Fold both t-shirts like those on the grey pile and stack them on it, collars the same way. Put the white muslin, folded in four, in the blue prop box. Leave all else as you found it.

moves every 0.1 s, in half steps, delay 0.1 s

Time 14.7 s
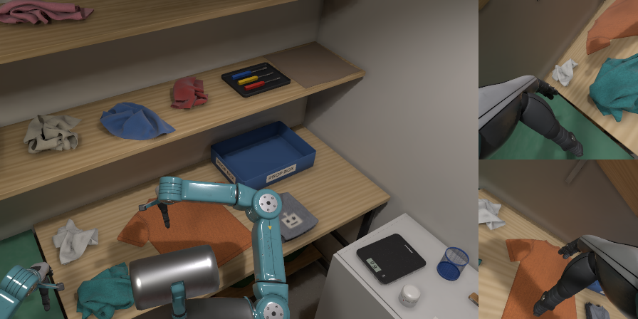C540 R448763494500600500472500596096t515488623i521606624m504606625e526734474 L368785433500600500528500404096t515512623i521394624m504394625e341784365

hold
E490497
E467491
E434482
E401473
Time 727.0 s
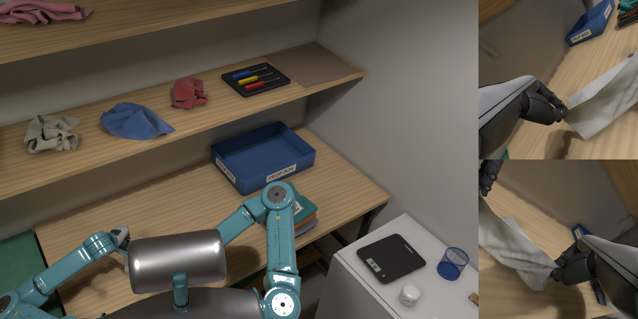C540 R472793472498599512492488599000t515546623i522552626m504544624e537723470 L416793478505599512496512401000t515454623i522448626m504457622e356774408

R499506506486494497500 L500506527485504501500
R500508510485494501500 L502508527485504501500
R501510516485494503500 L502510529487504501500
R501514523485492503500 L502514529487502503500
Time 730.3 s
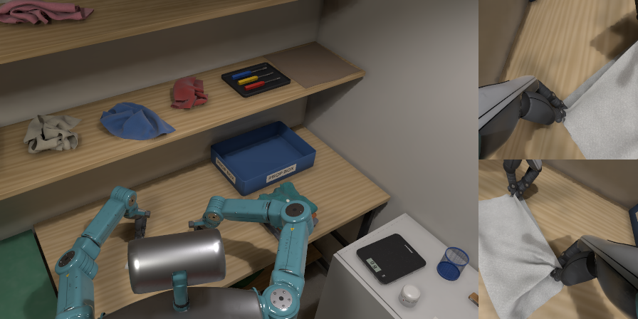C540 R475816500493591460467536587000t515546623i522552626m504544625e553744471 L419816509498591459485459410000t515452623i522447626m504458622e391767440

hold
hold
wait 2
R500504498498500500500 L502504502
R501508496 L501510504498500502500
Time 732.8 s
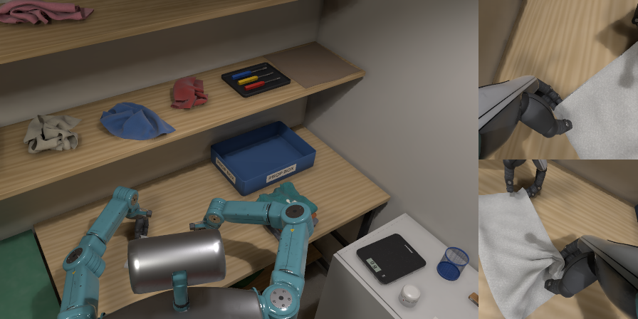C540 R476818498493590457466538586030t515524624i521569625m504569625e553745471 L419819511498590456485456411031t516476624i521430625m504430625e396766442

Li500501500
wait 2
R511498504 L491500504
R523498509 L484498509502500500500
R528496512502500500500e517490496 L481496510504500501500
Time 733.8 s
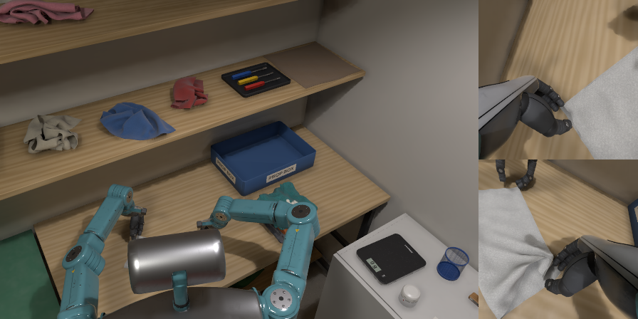C540 R482817501493591459466536587029t515525624i521569625m504569625e558744469 L414818514498591459485459410029t516476624i521431625m504431625e396764442

R527472510513500497500 L483468511515500497500
R519466506515500497500 L488462508517500497500
R512462503517500497500 L493462503517498497500
R506462501516496499500 L499464496515496499500
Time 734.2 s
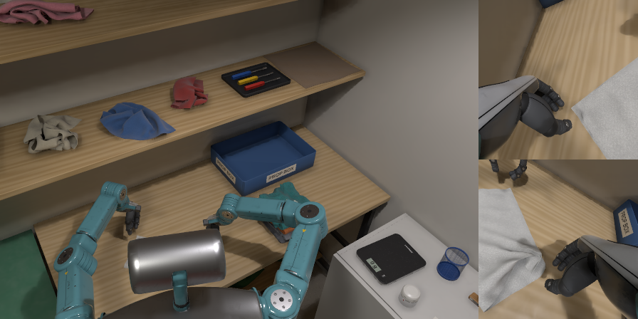C540 R488812503495595468466529590029t515525624i521569625m504569625e563741467 L411812517499595468485468406029t516476624i521431625m504431625e390764440

R500462498516494501500 L500466490513494499500e459502481
R497464497514494503500e512480492 L505468485513494499500
R493466494514494503500 L506468481513494499500
R489466494514494503500 L509472477513494499500
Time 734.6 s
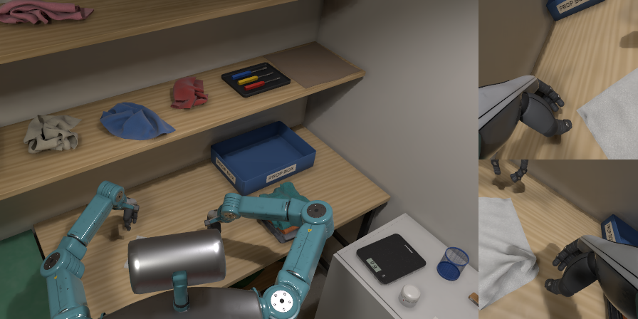C540 R488804504495598479463518591029t515525624i521569625m504569625e567737465 L411804515501598478488479403029t516476624i521431625m504431625e381765436

R487466493512494503500 L509474475511494498500
R485470493510496502500 L512478474509494498500
R486476491510496500500 L511482476508496500500
R491484494 L507490485
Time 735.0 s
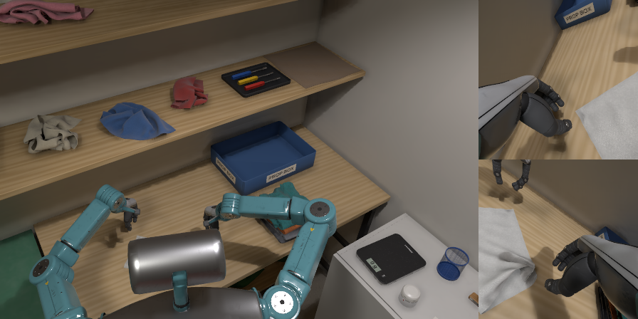C540 R486797502493599488459508591029t515525624i521569625m504569625e568734464 L413799510503599487492487401029t516476624i521431625m504431625e375767432

L501496494502498500500
L500500500
hold
R500502502 L502500498
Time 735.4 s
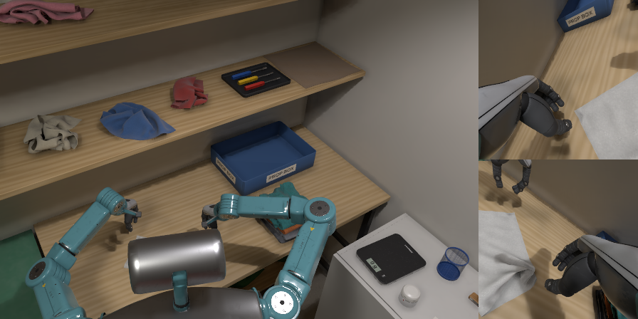C540 R484795502494599491458506591029t515525624i521569625m504569625e568733464 L414797509502599490494490401029t516476624i521431625m504431625e373767430

R494502511502496502500 L507500487503496497500
R487504522501492504500 L512500474505490495500
R482506529503492505500 L516500465505486495500
R479506530503490503500 L518500463507484495500
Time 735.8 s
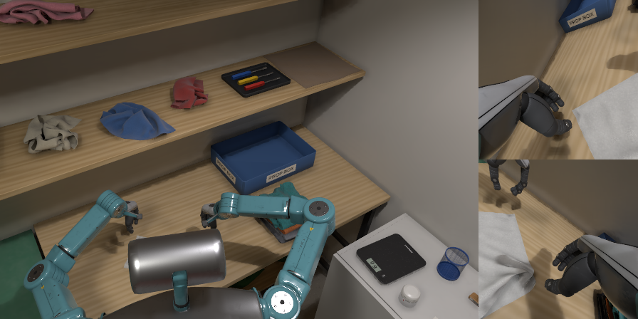C540 R483795504493599491456505589029t515525624i521569625m504569625e567734465 L416797506505600492497492400029t516476624i521431625m504431625e372769429

R479506530503490503500 L519502461507484495500
R479506530505490505500e482504508 L521502461507482495500
R478506526505488505500 L521500461508482493500
R477506522505486505500 L522500464508480493500
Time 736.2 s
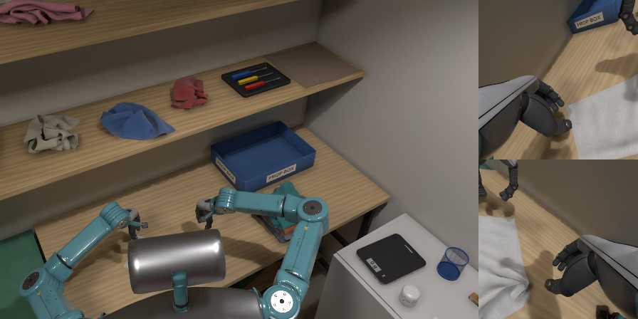C540 R478797511490599493449501586029t515525624i521569625m504569625e563735467 L420797498509600498509498400029t516476624i521431625m504431625e369773425

R477506513503484505500 L521500468507478495500
R478506509501480504500 L525502471505476497500
R476506505501476504500 L526504473505474497500
R475506503499472506500 L526504475503472497500e520508512
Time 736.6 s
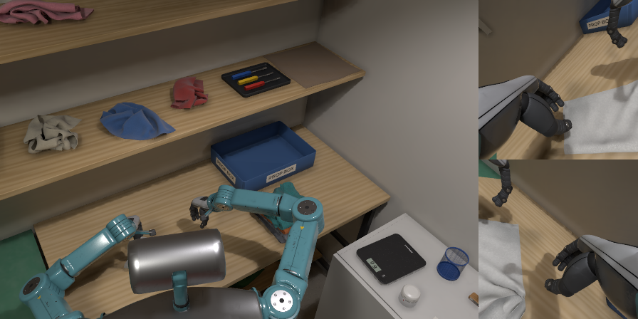C540 R473798514488599494439498579029t515525624i521569625m504569625e559737468 L425798491512599506525502403029t516476624i521431625m504431625e370777423

R473504500499472504500 L525504477502472498500
R471506500499470504500 L527504477502472498500
R469506500499470504500 L529506480502470498500
R470506498497470503500 L529508482502470498500
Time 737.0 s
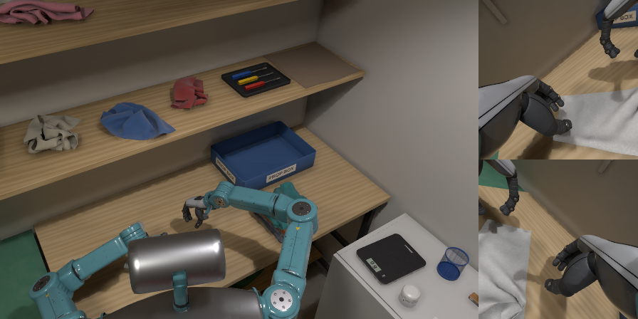C540 R467799514487599490424496565029t515525624i521569625m504569625e556741470 L430798486513599511545504411029t516476624i521431625m504431625e375779426

R472506496497470503500 L528510484502470498500e538502523
R470508496499470504500 L528510485502472498500e517458534
R472508496499470504500 L525508489502472498500e507422544
R473510494499470504500 L520510492502470498500e513414544
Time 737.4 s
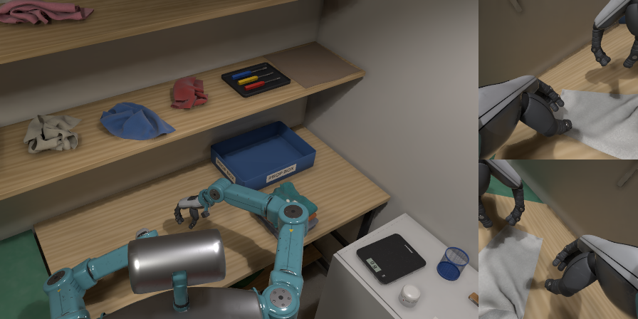C540 R461800513487598486411495546029t515525624i521569625m504569625e549747472 L437800483511598516564505423029t516476624i521431625m504431625e382778431

R473512490500472502500 L522512494500470498500e527424538
R475512484498474502500 L524512495500470498500e536436534
R476514480498476502500 L523514497502470498500e541450529
R478520481498476502500 L521516498502472500500e544462524
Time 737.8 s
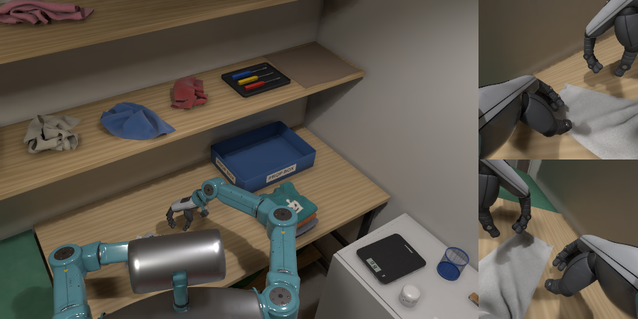C540 R455802511488598482404494527029t515525624i521569625m504569625e541752472 L441803481508598520579506439029t516476624i521431625m504431625e387761440

R481520482498478502500 L519518498502474500500e543474519
R484522480498478502500 L517520497502474500500e542482515
R487522485500478502500 L513522499502476500500e538490512
R492522490500482502500 L510524500502478498500e531496509
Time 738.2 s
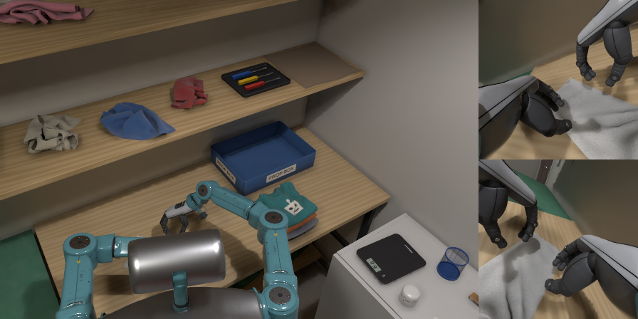C540 R451807507491597478401493510029t515525624i521569625m504569625e534756472 L445807481503597523590507457029t516476624i521431625m504431625e396755444

R497528495498488500500 L506528499502486498500e520506504
R498530500 L502528500502494500500
R498532500500498500500 L500532500500498500500
R500532500 L500532500
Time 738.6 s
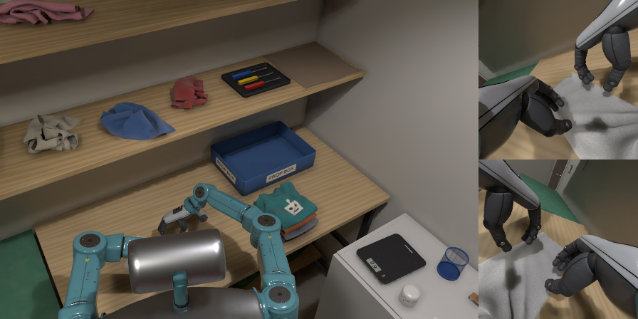C540 R450813505492597476400492500029t515525624i521569625m504569625e529760472 L446812481501597525594508467029t516476624i521431625m504431625e401756445

R500520500 L500520502
R500508500 L500508500
hold
hold
